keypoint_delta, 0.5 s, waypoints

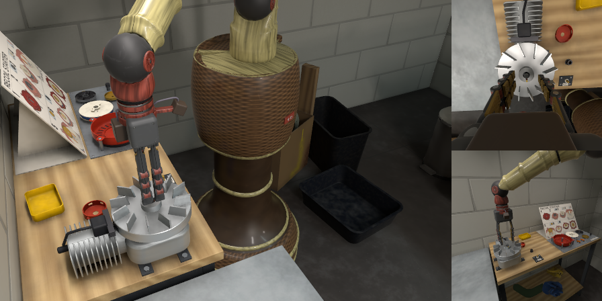R -161 557 658, 0 100 1, -42 -1 91, 55. Base. Camera 718, 0 58 81, 100 0 0

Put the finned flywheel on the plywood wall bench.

R500535499502499502499499501
